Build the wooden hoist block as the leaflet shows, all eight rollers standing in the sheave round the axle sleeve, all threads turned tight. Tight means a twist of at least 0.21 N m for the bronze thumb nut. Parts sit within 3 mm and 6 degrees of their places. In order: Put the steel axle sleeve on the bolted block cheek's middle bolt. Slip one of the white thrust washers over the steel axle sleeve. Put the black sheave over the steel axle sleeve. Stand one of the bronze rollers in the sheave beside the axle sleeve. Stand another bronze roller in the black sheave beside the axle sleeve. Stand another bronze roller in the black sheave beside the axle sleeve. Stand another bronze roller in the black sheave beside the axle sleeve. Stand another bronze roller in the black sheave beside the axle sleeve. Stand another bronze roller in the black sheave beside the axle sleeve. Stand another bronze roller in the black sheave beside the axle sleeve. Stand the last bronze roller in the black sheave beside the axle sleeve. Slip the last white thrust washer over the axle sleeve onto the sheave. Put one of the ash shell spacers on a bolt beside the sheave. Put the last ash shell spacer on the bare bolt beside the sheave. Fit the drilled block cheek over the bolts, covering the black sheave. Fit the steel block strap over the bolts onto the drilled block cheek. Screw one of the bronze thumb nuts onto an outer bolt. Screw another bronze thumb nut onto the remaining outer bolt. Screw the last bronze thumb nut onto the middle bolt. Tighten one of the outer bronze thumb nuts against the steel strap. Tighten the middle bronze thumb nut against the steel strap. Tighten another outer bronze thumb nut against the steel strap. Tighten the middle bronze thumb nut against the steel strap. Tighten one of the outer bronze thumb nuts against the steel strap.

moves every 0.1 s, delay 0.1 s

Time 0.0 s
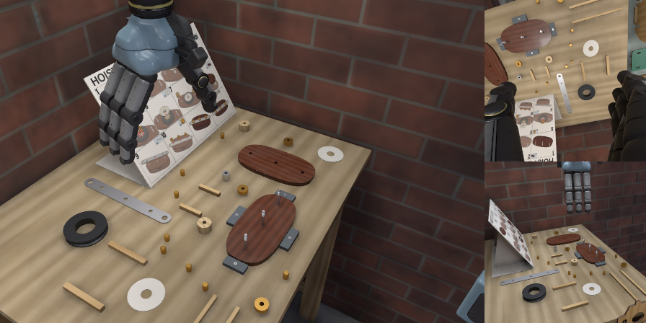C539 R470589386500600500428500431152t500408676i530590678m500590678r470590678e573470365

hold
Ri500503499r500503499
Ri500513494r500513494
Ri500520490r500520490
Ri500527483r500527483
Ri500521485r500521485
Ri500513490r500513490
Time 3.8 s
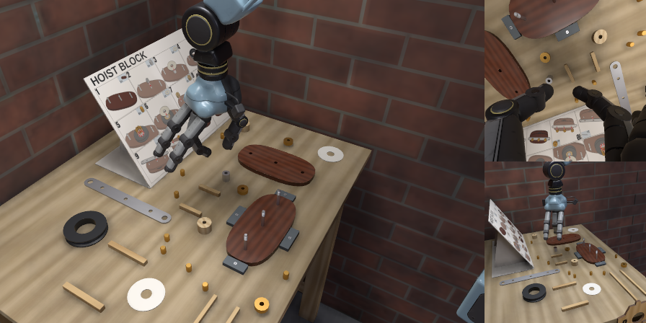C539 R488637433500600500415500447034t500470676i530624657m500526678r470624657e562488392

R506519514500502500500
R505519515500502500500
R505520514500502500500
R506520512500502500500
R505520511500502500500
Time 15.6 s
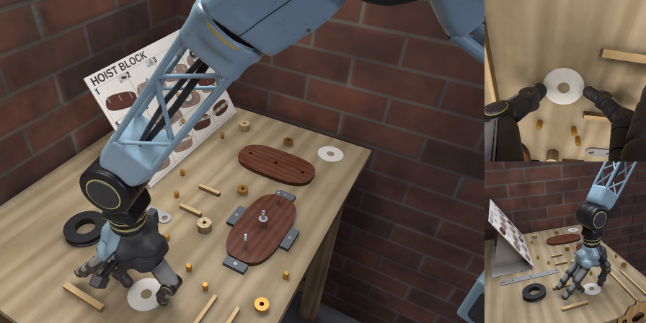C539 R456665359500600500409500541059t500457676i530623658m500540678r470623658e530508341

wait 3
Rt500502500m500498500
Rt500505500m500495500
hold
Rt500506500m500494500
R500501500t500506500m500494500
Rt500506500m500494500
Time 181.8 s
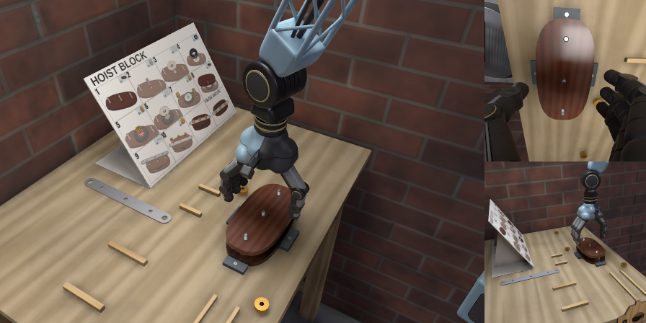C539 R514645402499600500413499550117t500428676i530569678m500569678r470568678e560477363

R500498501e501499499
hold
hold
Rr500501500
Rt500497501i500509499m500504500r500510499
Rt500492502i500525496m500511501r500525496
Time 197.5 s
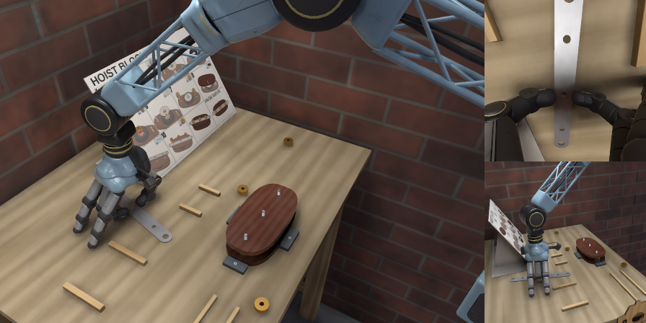C539 R438670415500600499432499426022t500474658i530616664m500520660r470616664e527531385

R500497501t500507497i500493505m500489495r500494504
Rt500508496i500496503m500488494r500494504
Rt500509496i500495503m500487494r500495504
hold
Rm500486493r500494503
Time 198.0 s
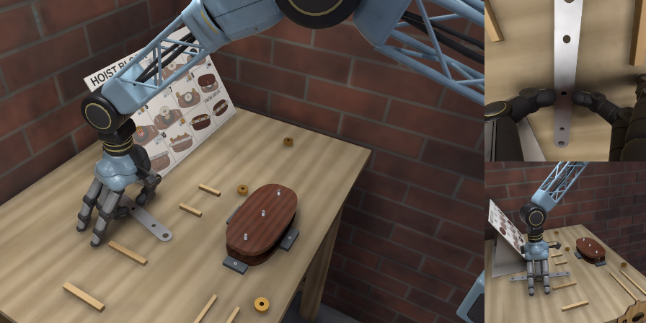C539 R438669415500600499432499426022t500475659i530611667m500520661r470611668e527531385

R502497499t500510495i500494504m500485492r500496502
R504491498i500493504m500484491r500495503
R513485492t500511495i500493504m500483491r500494503e505479489
R526481483
R536479478t500512494i500496502m500482490r500495503
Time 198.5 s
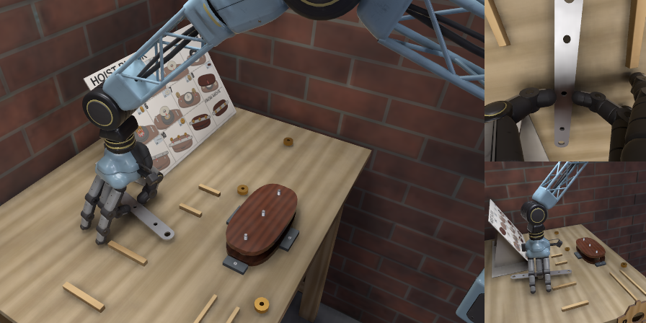C539 R442665412500600499432499426021t500475659i530603672m500519661r470603672e530522382

R543480479
R546482481t500513493i500496502m500481489r500496502
R548484483500501499500i500496502m500480488r500496502
R544486487500504499500
R534489492500510499500i500497502m500479488r500497501
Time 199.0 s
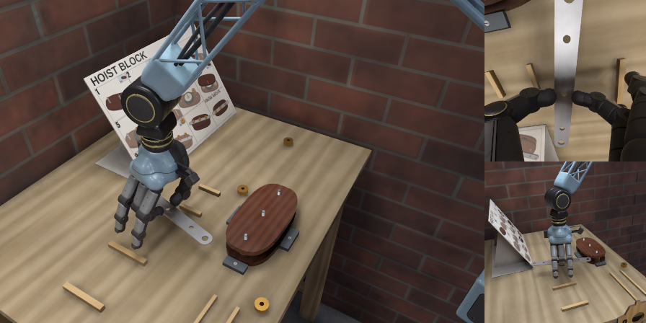C539 R466655402499600500432500427021t500475659i530598675m500519661r470598675e543499377

R526492495499515499500
R521494496499517499500
R521495497500518499500
R520494497500518499500
R520495497499518500500
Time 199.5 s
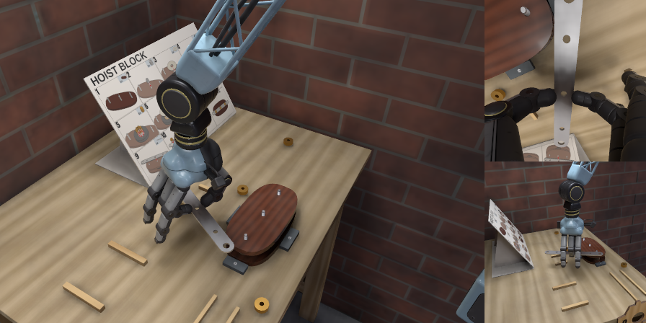C539 R480652399500600500413500450021t500475659i530596676m500519661r470595676e548491372

R521495499500518500500
R521495499500517499500
R520495499500517499500
R521496500500518500500
R522496501500518500500e506491490
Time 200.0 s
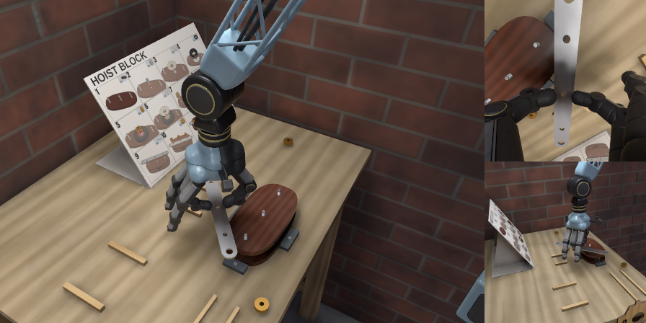C539 R491650399500600500402500483021t500475659i530596676m500519661r470595676e552486368

R521496500500517500500e505492490
R521497500500517499500
R521498502500518499500
R521498503500518500500
R521500503500518500500
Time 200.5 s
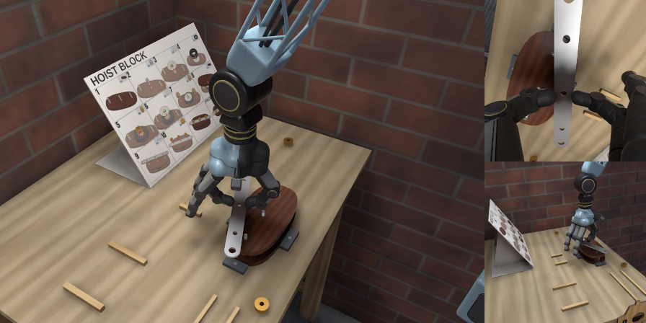C539 R503649399500600500401500517021t500475659i530596676m500519661r470595675e555482364

R521501503500518500500
R519503504500516500500
R516504504500514500500
R511507503500511499500
R507511502500506499500
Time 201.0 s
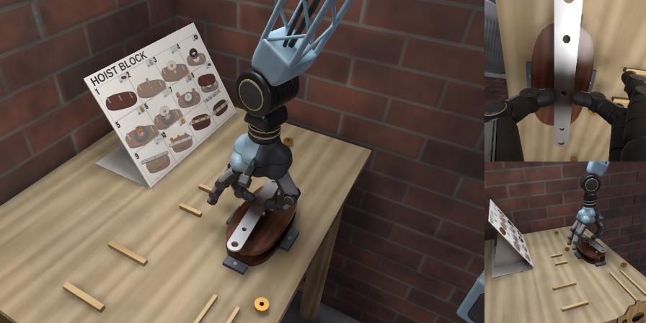C539 R513650401500600500411500546021t500475659i530596676m500519661r470595675e556481364

R504510501500502500500
R502504501
hold
hold
hold
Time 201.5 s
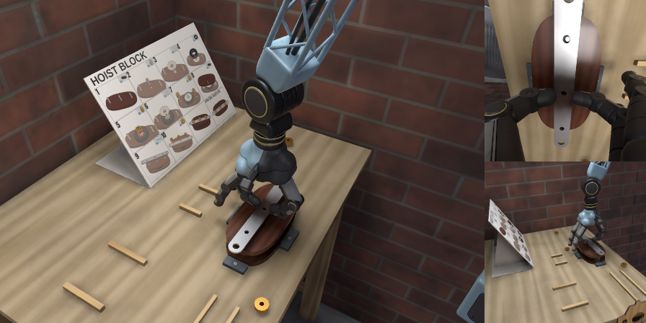C539 R514654402500600500413500550021t500475659i530596676m500519661r470595675e555482365

R500500501499500500500
R499502501499500499500
R498503501499500499500
R499503500
R501503500
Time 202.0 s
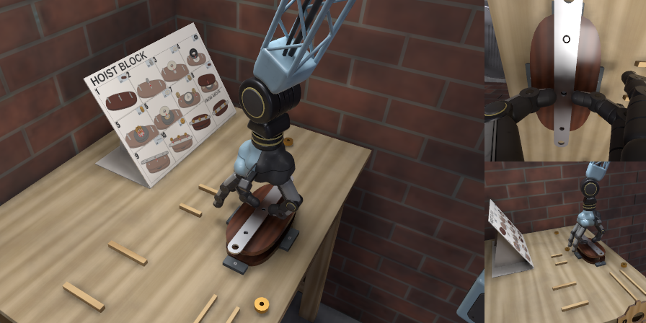C539 R513655402501600499413502549021t500475659i530596676m500519661r470595675e554484366

R501504500
R500505500
R500504500
R501503500
hold
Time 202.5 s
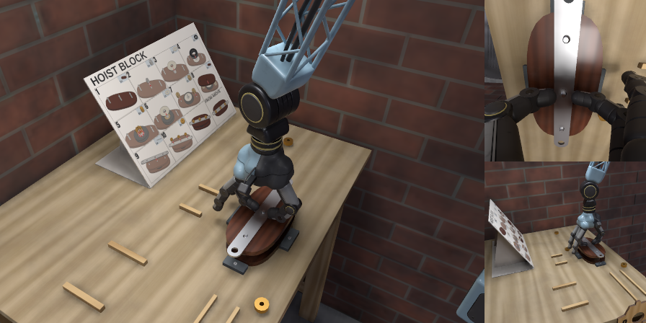C539 R514657402501600499413501549021t500475659i530596676m500519661r470595675e552485368

hold
Ri500499500m500481489r500499501
R500500500t500507497m500490495
Rt500499500i500501500m500499500r500500499
Ri500501500m500501500r500500499
Rt500499500
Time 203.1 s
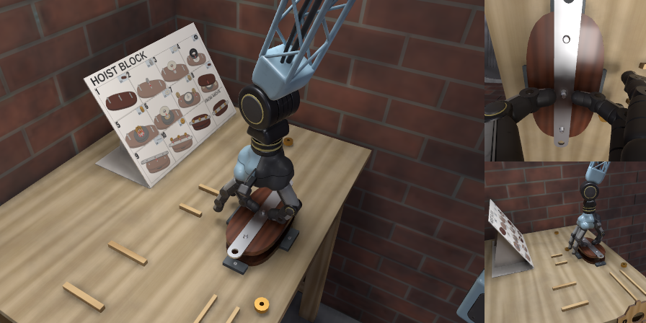C539 R514658402501600499413501549022t500474659i530596676m500519661r470595675e552486368

Rt500498500m500502500r500501500
Rt500497500i500509495m500504500r500509496
Rt500497499i500516491m500505499r500519490
Rt500499499i500520487r500518490
Rt500501499i500515490r500514491
Ri500512490r500512491
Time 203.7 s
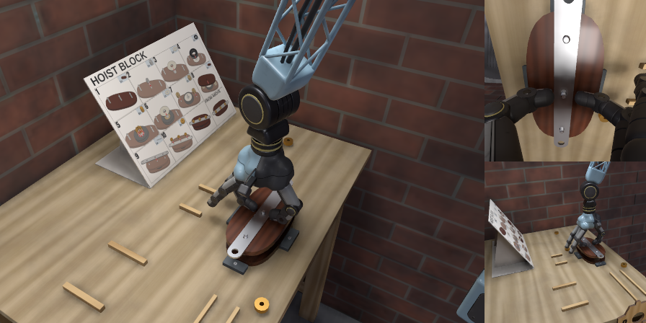C539 R514658402501600499413501549030t500472658i530616664m500525660r470615665e552486368

Ri500508493r500509493
Ri500504496r500506495
hold
hold
R500494500r500501499
R500487500
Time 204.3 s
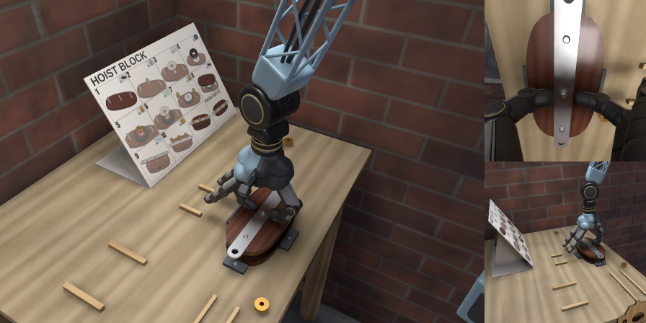C539 R514658402501600499413501549029t500473658i530620662m500525660r470624658e553485367

R501478500
R501473500
R500476500
R500484500
R499493500
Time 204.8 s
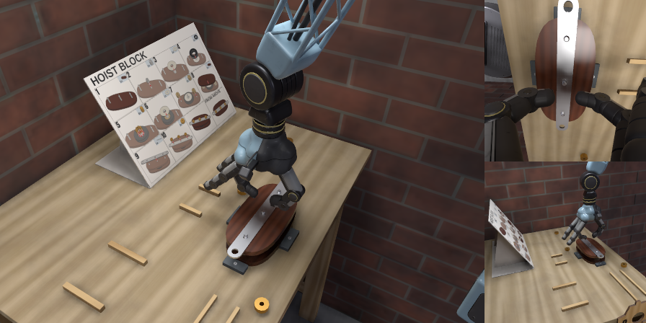C539 R514646402501600499413501549029t500473658i530620661m500525660r470624657e560478363

hold
hold
hold
Rt500498503m500502503
Rt500488512m500516513
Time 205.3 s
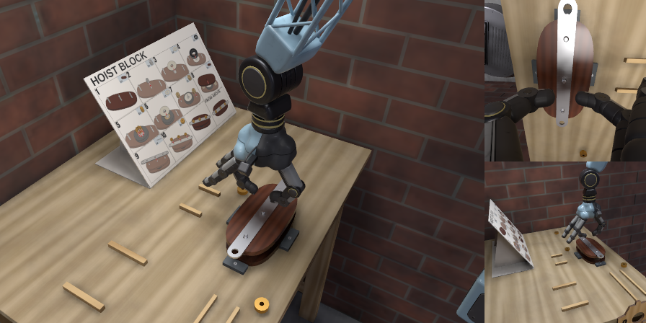C539 R514645402501600499413501549030t500472659i530620661m500526661r470624657e560478363

Rt500461520m500540519
Rt500448516m500549514
Rt500450506m500542505
Rt500469498
Rt500485496m500514497
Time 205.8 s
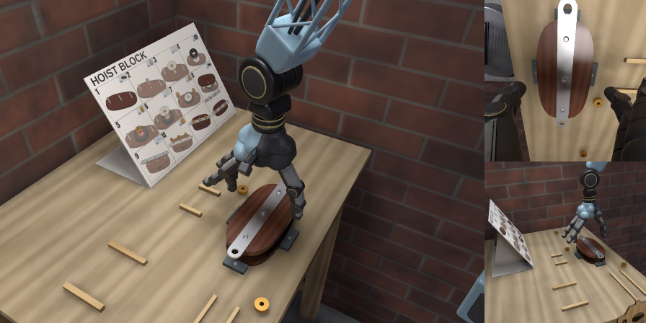C539 R514645402501600499413501549148t500413678i530620661m500584680r470624657e560478363

Rm500507498
Rm500504499
R501498503500498500500t500502500m500496500
R503495508500495500500t500506500m500492500
R505495514500491500500t500509500m500490500e505499507
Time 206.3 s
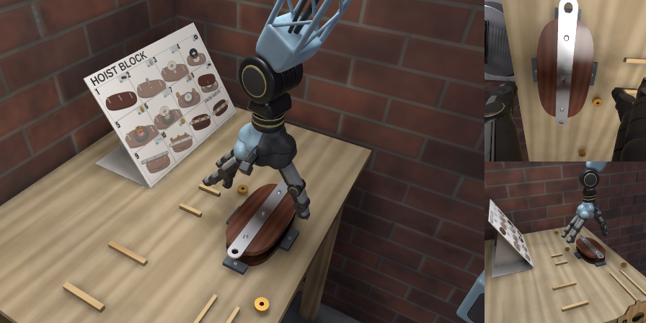C539 R514644404501600499411501546150t500412676i530620661m500585679r470624657e561477364

R506497519500486500500t500510499m500490499e504500512
R506499521500483500500t500509499m500490499
R506500522500482500500t500508500m500490500
R507501523500482500500t500507500m500490500
R506501522500482500500t500507500m500489501
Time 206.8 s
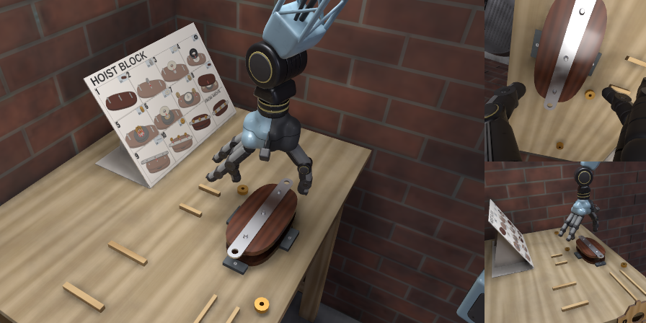C539 R517643415501600499401501516120t500425676i530620661m500569678r470624657e564478373

R507502522500482500500t500507499m500489500
R507502522500482500500t500508500m500489500
R506502522500482500500t500508500m500489500
R506502522501482500500t500508500m500489500
R506503522501482500500t500509500m500489500
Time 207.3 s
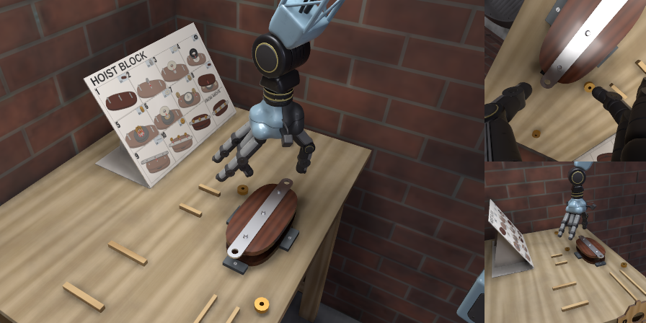C539 R520645427501600500402501481093t500436676i530620661m500552678r470624657e567479384

R507503522500483500500t500509500m500489500
R507503522500483500500t500510500m500488500
R506503522500482500500t500509500m500488500
R506502522500482500500t500509500m500488500
R506503522500482501500t500510500m500495500
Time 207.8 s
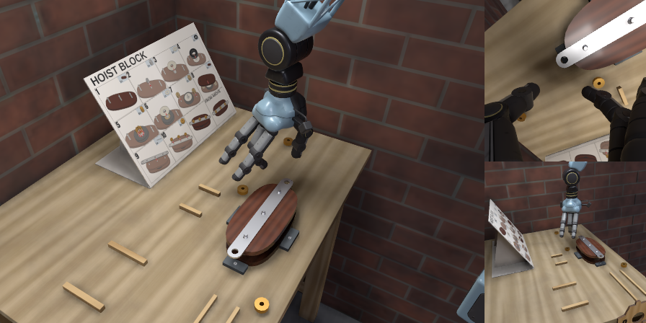C539 R523646439501600500414501449062t500449676i530620661m500534678r470624657e572482395

R507504522500482501500t500511500m500496500
R507504522500482500500t500511500e507506516
R506503521500482500500t500512500m500498500
R506503521500482500500t500501500m500498500
R507503522500483500500t500505499i500504497m500491498r500498502
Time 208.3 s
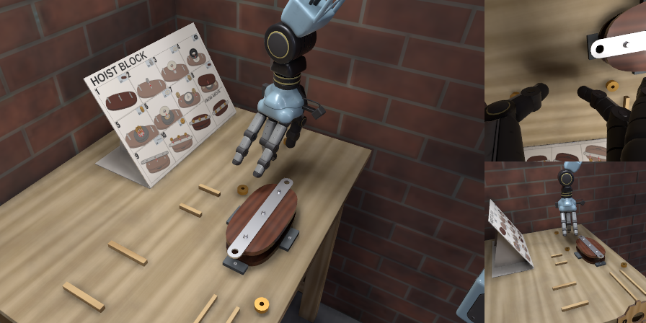C539 R527648451501600500437500422044t500462676i530620661m500530678r470624657e577485405

R507504522500483500500t500503500i500505495m500499500r500501500
R505504521500482501500t500506499m500502500
R506504522500482501500t500502499i500502498m500501500r500500499
R507505522500482500500t500503500i500502499m500502500
R506505521501482500500r500502498
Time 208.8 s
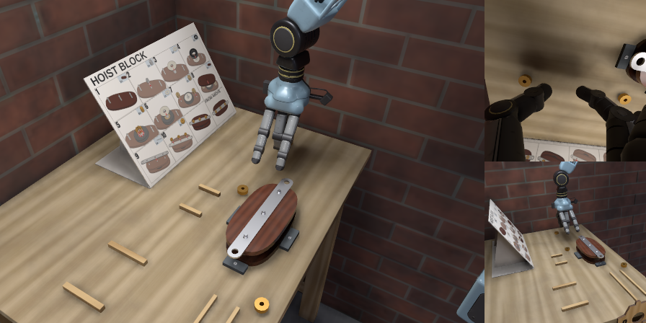C539 R530650464500600500468500405038t500466675i530625657m500528678r470621660e583490416

R506505521501482500500r500503497
R506505521500482500500r500503497
R506505522500482500500r500505496
R506506521500482500500r500503497
R506506521500482500500
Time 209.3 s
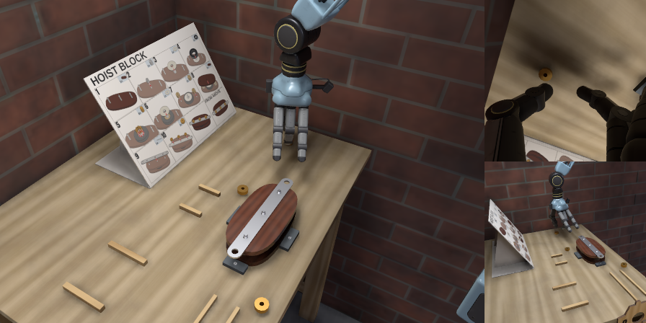C539 R533653475501600500503500400038t500468676i530623658m500529678r470621660e589496426

R506507521500483501500i500502498r500505496
R505510517500487501500r500503497
R504512511500493500500r500505496
R501510505r500505496
R500505501
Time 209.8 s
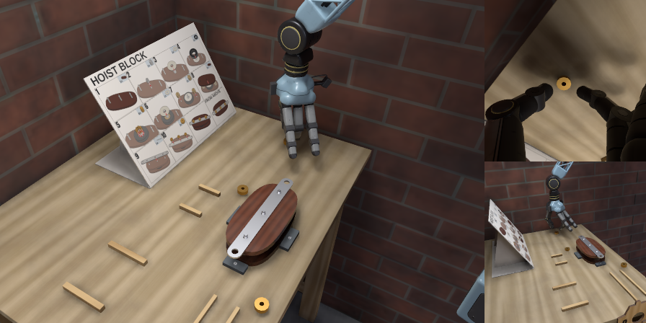C539 R535659483500600499522499403038t500468676i530623659m500529678r470624658e593502434

Rr500502498
hold
hold
R499507500
R499513500
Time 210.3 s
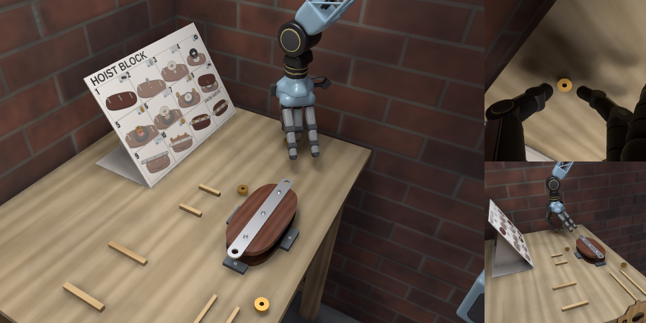C539 R535660483500600500522500402038t500468676i530623659m500529678r470625657e593503434

R499515500
R500511500
R501506500
hold
hold
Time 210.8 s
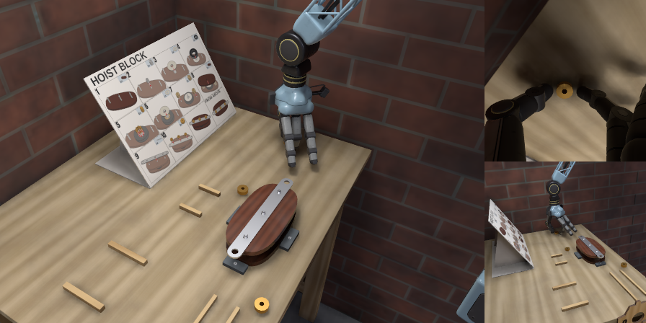C539 R535665483500600500522500402037t500468676i530623659m500529678r470625657e591506436

hold
Rt500503500i500502498m500497500
R500500500t500505500m500496500
Rt500505500
Rt500505500m500496500
Rt500505500m500496500
Rt500505500m500496500
Rt500499500m500500501
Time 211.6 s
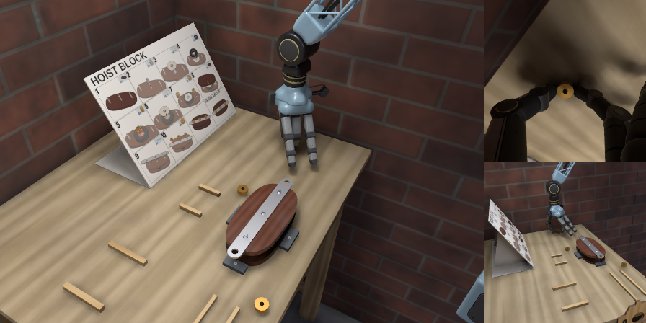C539 R535665483500600500522500402025t500475676i530622659m500523678r470625657e591506436

Rt500502499i500502498m500496499r500498502
Rt500504498i500498502m500493497r500493506
Ri500494505r500493506
R500496499t500505499i500493505m500493498r500492506
R500488497500499500500t500505499i500494505r500492506e500490493
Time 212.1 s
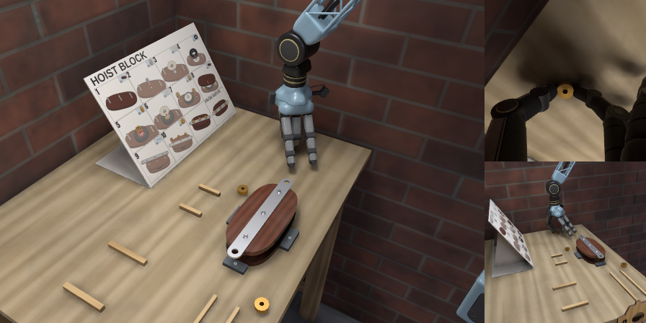C539 R535665483500600500522500402024t500475675i530615665m500522677r470617663e591506436

R500481487500498500500i500497502r500492506
R500477470500496500500r500492505
R499477458500495500500i500501499r500493504
R497480451500494500500
R493484448500493500500i500503498r500494503
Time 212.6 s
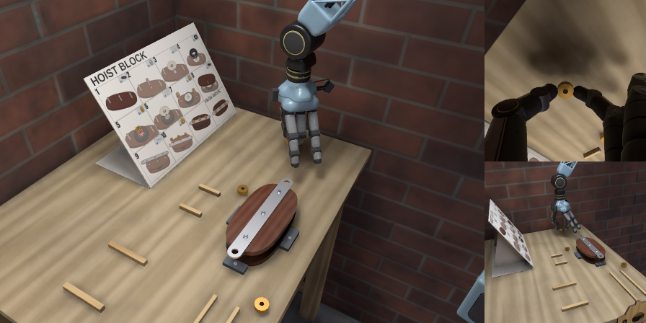C539 R535654466500600501530501404023t500476676i530607671m500522678r470606671e592492424

R492487448499493500500
R490488448499494500500
R489489449499494499500r500497501
R486490448499494499500
R484491448499494500500
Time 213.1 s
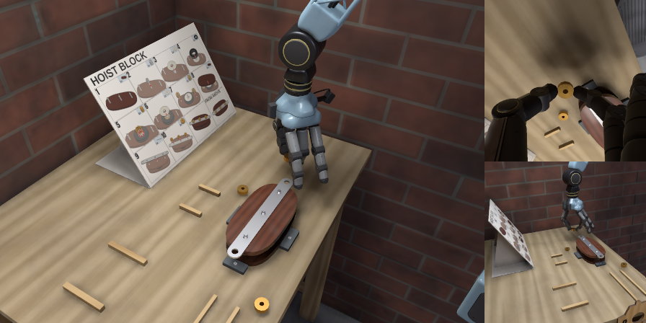C539 R528647434500600500542500409023t500476676i530610669m500522678r470599673e588482410

R483492450500493500500
R482493451500493500500e485491473
R479495450499494500500
R478495450499494500500
R477496452499494500500
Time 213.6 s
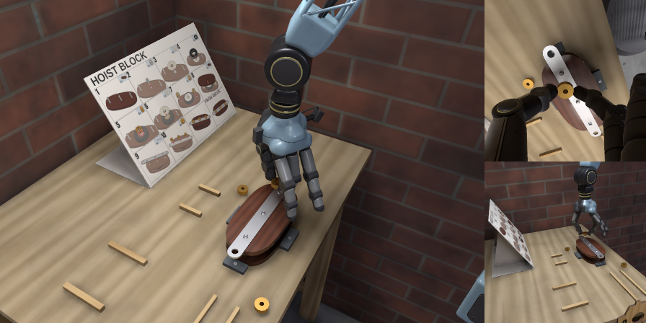C539 R518643407500600501553501415023t500476676i530610669m500522678r470599673e580477396

R475499453499494499500
R473503455500494499500
R472507458500494500500
R478510467499495501500
R487514482499497501500
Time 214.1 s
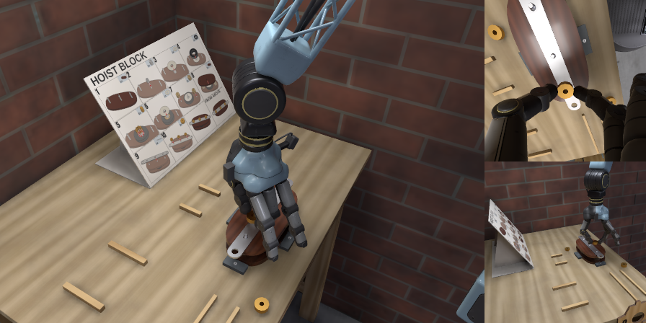C539 R505646386500600500561500421023t500476676i530610669m500522678r470599673e569480387

R495512493
R498505498
hold
hold
hold
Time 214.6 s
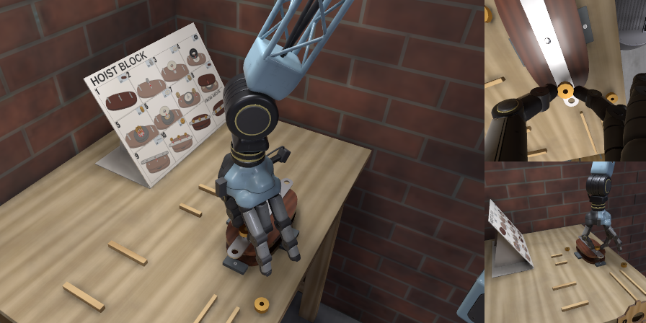C539 R504649384500600500562500421023t500476676i530610669m500522678r470599673e566482387

R500501501
R501502501
R501503502
R500502501
R500502500
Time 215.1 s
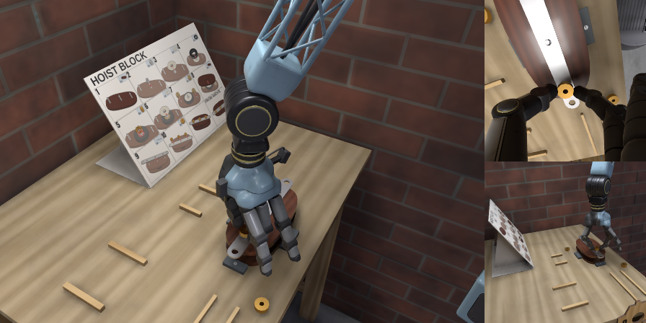C539 R504650385500600500562500421023t500476676i530610669m500522678r470599673e565483387

R500502500
R500502500
R500501500
hold
Rt500504499m500494498r500501500
Ri500502499r500503499
Ri500502498
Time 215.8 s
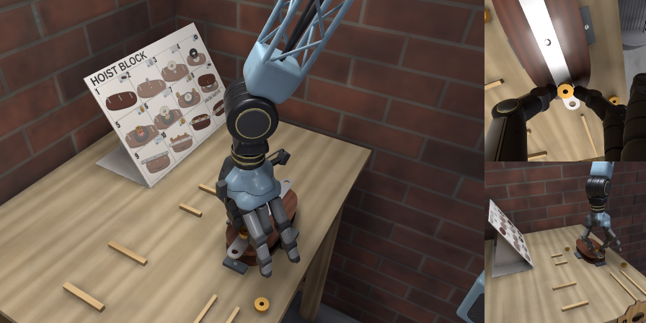C539 R504651385500600500562500421024t500476676i530610669m500522678r470601673e565483387

Ri500502498r500502499
R500500500501505500500t500506498i500499500m500491497r500499501
R500500500501514500500i500493504r500496502
R500500501500527500500i500492505m500490497r500495503e494497484
R500500501500542500500t500507498i500492505m500489497r500495502
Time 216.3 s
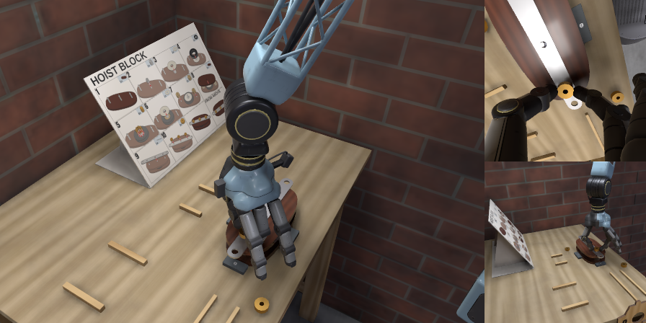C539 R504651385500600500542500409023t500476676i530606671m500522677r470599674e563482383

R500500501500551500500i500493504r500496502
R501499501500554500500
R501499501500554500500i500496502m500489496
R501500501500554500500i500497501
R500500500500554500500
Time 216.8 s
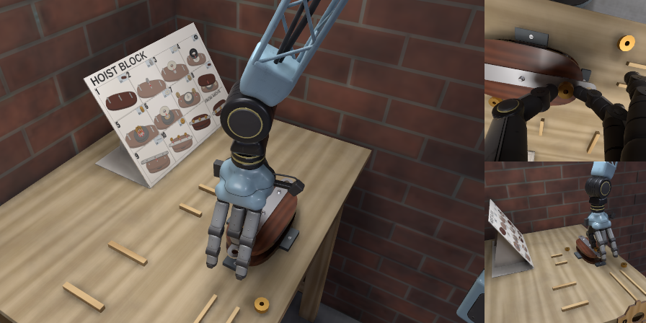C539 R504651385500600500445500416022t500476676i530598675m500522678r470595676e559481371

R501499500500554500500i500497501m500488496r500499500e491500472
R501499500500554500500
R501499500501554500500
R501499501501554500500
R501499500500554500500
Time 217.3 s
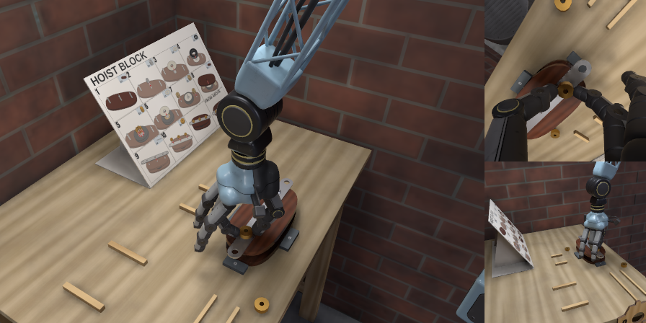C539 R505651385500600500401500516022t500476676i530595676m500522678r470594676e554482356

R501499500500553501500
R500499500500553501500e491505472
R500499499500553500500
R500499499500553500500
R500499499500551500500
